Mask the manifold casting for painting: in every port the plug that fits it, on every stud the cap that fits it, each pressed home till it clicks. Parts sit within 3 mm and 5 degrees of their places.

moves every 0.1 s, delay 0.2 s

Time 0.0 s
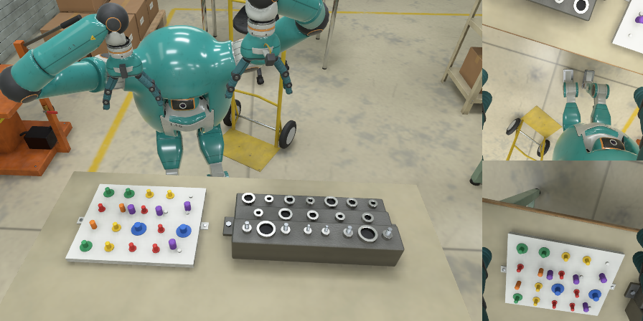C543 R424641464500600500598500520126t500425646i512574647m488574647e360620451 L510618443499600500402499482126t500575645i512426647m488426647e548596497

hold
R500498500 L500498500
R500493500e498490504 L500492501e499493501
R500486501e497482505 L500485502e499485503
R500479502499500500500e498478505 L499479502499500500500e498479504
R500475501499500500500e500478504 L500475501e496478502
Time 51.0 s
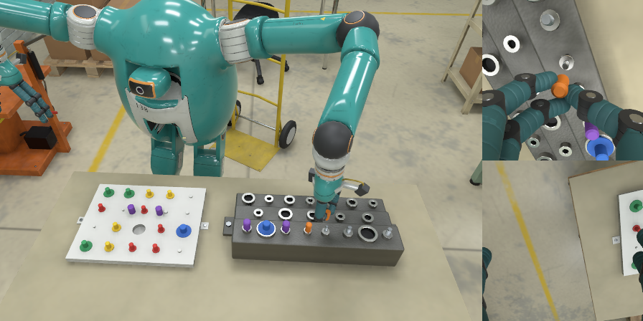C543 R355636445500600500597500477126t500425646i512574647m488574647e308588503 L547665383510599505452509413000t500510644i512487646m488500643e566586448

L503507497t500487494i500519491m500505497
L506512496m500506497
L504513497
L501512499
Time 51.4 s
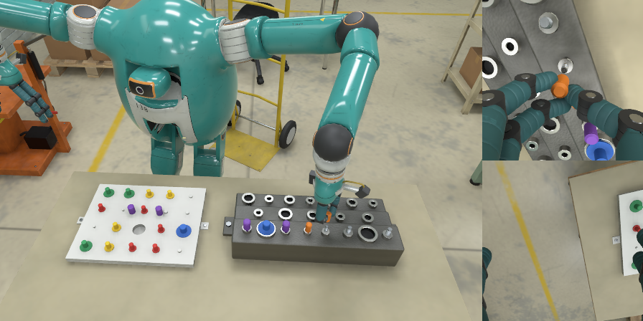C543 R355636445500600500597500477126t500425646i512574647m488574647e308588503 L549668382510599505452509413000t500510644i512488646m488501642e565586447

L500510500
L500509500
L500511500
L500512501
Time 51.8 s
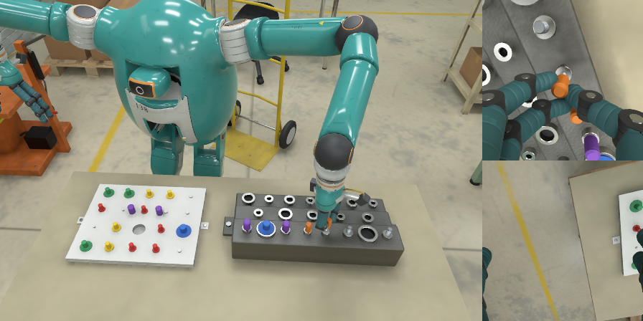C543 R355636445500600500597500477126t500425646i512574647m488574647e308588503 L549672382510599505452509413000t500510644i512488646m488502642e564587445

L500513500
L500513500
L500508500
hold
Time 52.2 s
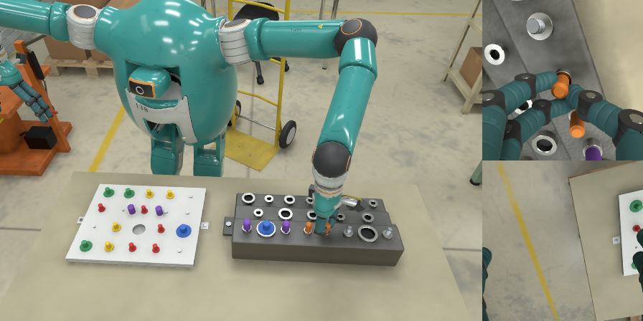C543 R355636445500600499597500477126t500425646i512574647m488574647e308588503 L549677382510599505453509412000t500509644i512488646m488502642e564589444

hold
hold
L501501500
L500497500
hold
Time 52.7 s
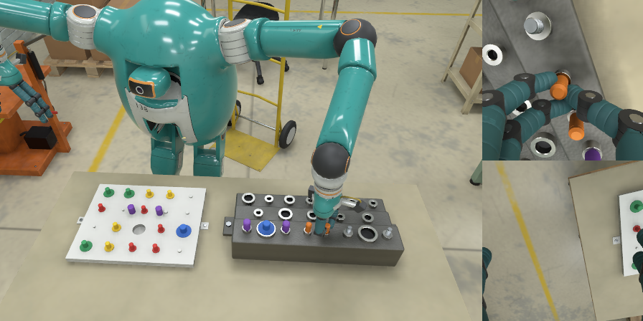C543 R355636445500600500597500477126t500425646i512574647m488574647e308588503 L549677382510599505453509412000t500509644i512487646m488502642e564589444

Lt500488495i500520491
hold
hold
Lt500491496i500515493m500503498
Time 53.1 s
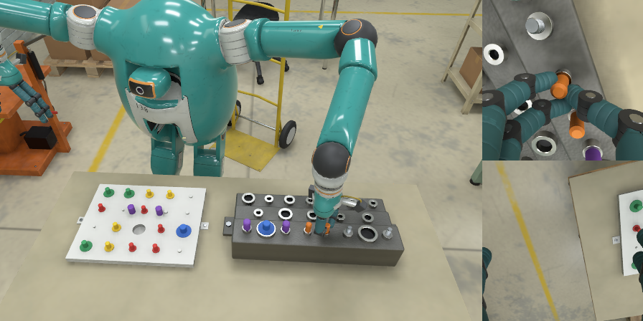C543 R355636445500600500597500477126t500425646i512574647m488574647e308588503 L549677382510599505452509413000t500509644i512487646m488502642e564589444

L500500499t500497499i500505498m500501500
L500499499t500501500i500499500m500499500
L500497500t500502500i500498500m500498500
L500491500t500503500i500498500m500497500
L498484500t500500499i500501500m500500499
L489480503t500504500i500497500m500495501
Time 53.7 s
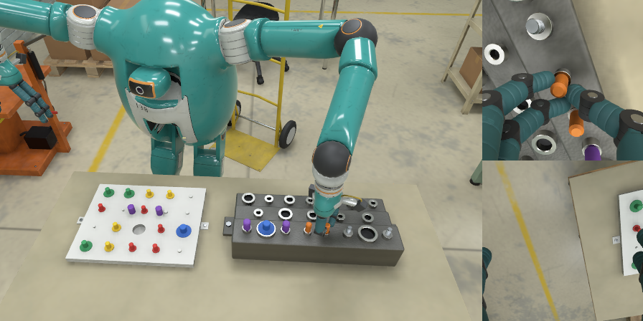C543 R355636445500600500597500477126t500425646i512574647m488574647e308588503 L549675382510599505452509413003t500512644i512484647m488500643e564588445

L479482506t500507501i500495500m500485503e498492503
L465489509500500501500t500507501i500496499m500484503e496492498
L455496511t500505501i500498500m500487503
L451500513500500501500
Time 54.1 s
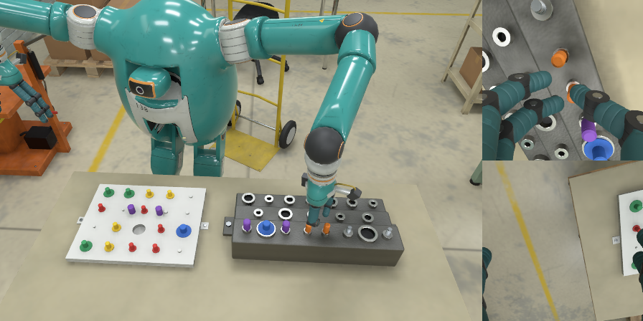C543 R355636445500600500597500477126t500425646i512574647m488574647e308588503 L540668384510599504452508413016t500518645i512481647m488488645e564585446

L451501513m500496501
L450500512500500502500
L450500512e483492482
L450500513
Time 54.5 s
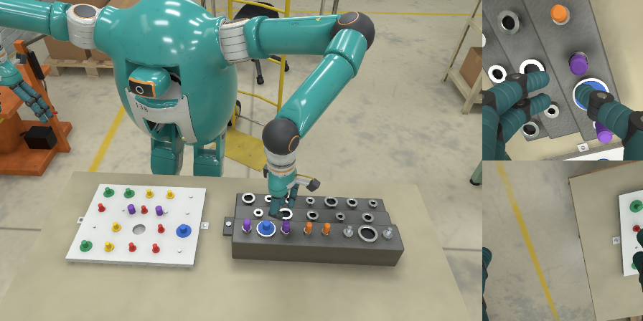C543 R355636445500600500597500477126t500425646i512574647m488574647e308588503 L518667390508600504452508413022t500520645i512480647m488481647e560584441

L450501513500500501500
L451504513500500502500
L451509513500500502500
L451512512500500502500e469498476
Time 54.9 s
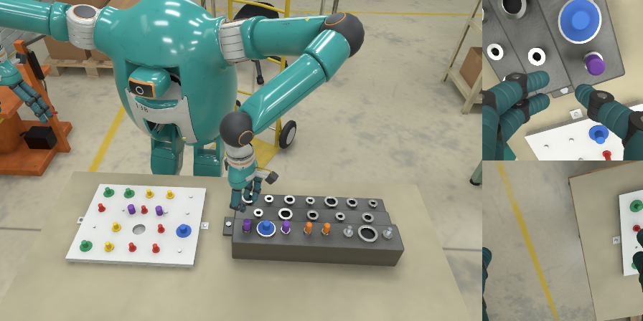C543 R355636445500600500597500477126t500425646i512574647m488574647e308588503 L496668396507600504452507413022t500520645i512480647m488481647e550581432

L452513512e466499476
L452514513500500502500e464501477
L453515513
L452513512499500502500
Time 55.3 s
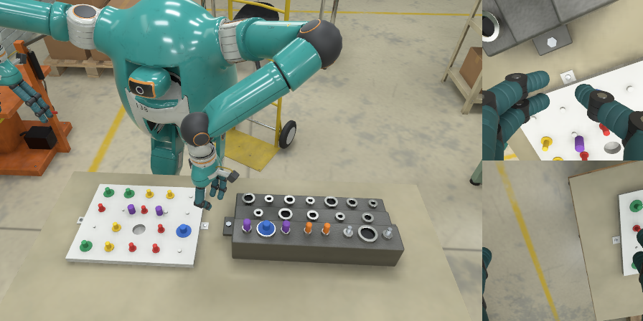C543 R355636445500600500597500477126t500425646i512574647m488574647e308588503 L475674402505600504452506412023t500520645i512480647m488481647e535581421

L452514512
L453515512
L454514512500500502500e456507488
L460511510e463506492
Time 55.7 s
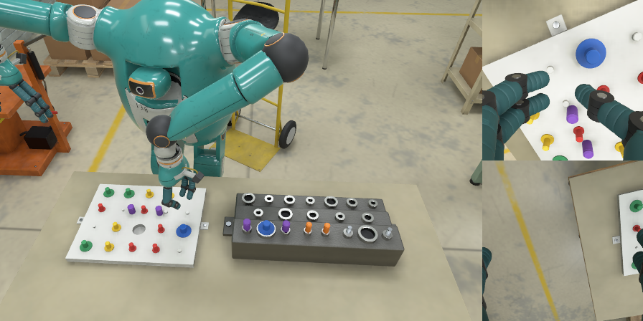C543 R355636445500600500597500477126t500425646i512574647m488574647e308588503 L454680408504600504452505412023t500520645i512480647m488481647e516585413

L467509508
L482506505
L495502502499500501500
L500500500
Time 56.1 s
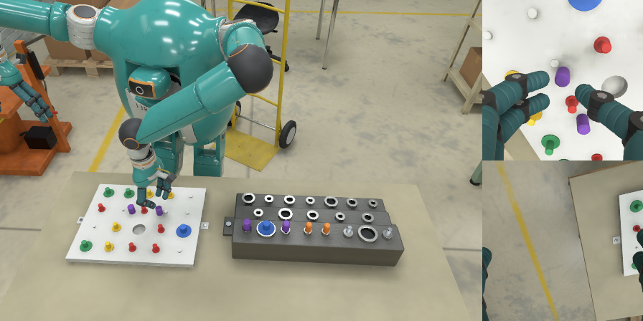C543 R355636445500600500597500477126t500425646i512574647m488574647e308588503 L440684412503600504452505412023t500520645i512480647m488481647e503588410

hold
L500501500
L500510500
L501520500
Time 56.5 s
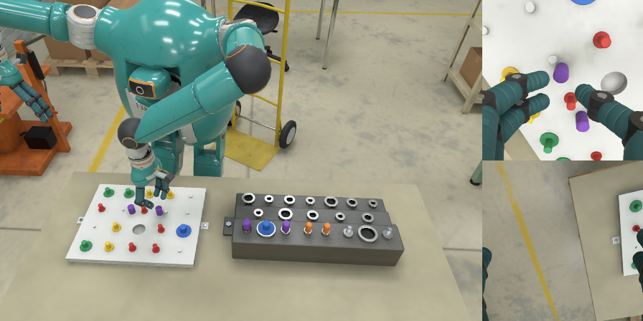C543 R355636445500600500597500477126t500425646i512574647m488574647e308588503 L440684412502600503452504412023t500520645i512480647m488481647e503587410

L501522500
L501518500t500496500i500505500m500504500
L500512500t500495500i500506500m500505500
L500509500t500495500i500506500m500505500
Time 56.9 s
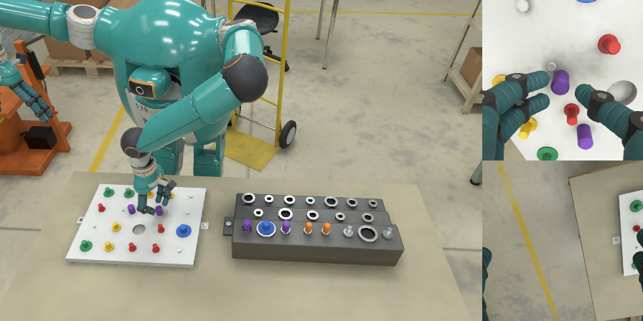C543 R355636445500600500597500477126t500425646i512574647m488574647e308588503 L441693412502600503452504412021t500519645i512481647m488481647e501593409

Lt500495500i500506500m500505500
Lt500495500i500506500m500505500
L500500500t500501500i500501500m500505500
Lt500496498i500504498m500503498
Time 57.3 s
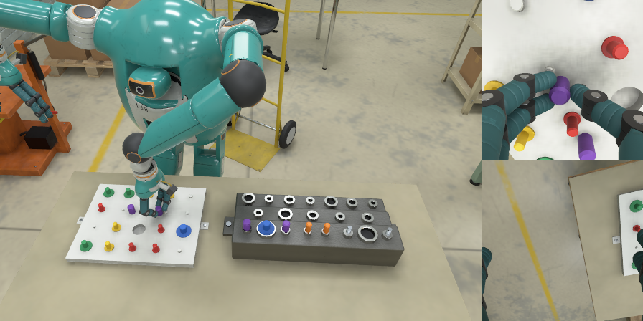C543 R355636445500600500597500477126t500425646i512574647m488574647e308588503 L441695412502600503452504412010t500514646i512487647m488487647e501594408

L500500500t500489495i500509496m500507497
L500497500t500484493i500512495m500509496
L500492500t500488495i500509496m500507497
L501485500i500510496m500508497
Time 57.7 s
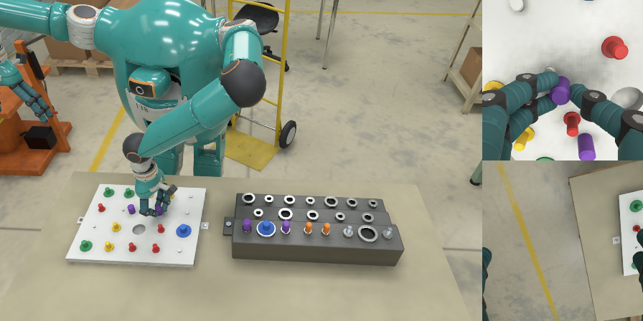C543 R355636445500600500597500477126t500425646i512574647m488574647e308588503 L441695412502600503452504412007t500512645i512488647m488489646e501594408

L505480499
L520476495
L537474491
L547477489501500500500e547482514
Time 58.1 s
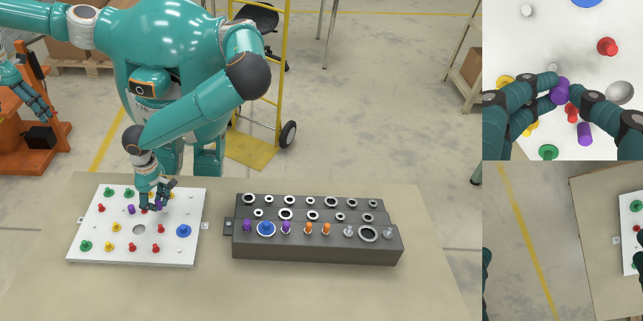C543 R355636445500600500597500477126t500425646i512574647m488574647e308588503 L444686411502600503452503412007t500512645i512488647m488489646e507589410

L550481488e548485517
L551483488e548490520
L552483488t500488495e548492524
L550483488i500511495m500509496
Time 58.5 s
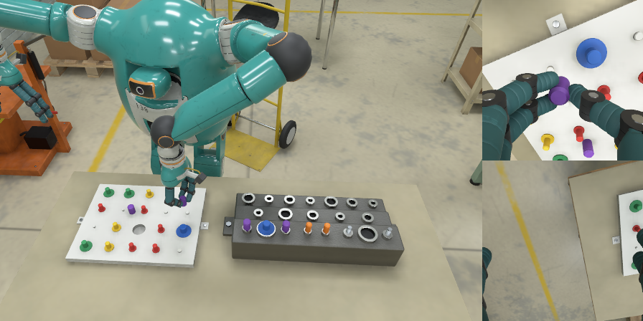C543 R355636445500600500597500477126t500425646i512574647m488574647e308588503 L466677405502600503452504412007t500512645i512488647m488489646e528582417

L551483488
L552483488i500511496
L551483488t500487494m500509496
L552487488t500486493i500512495m500510496
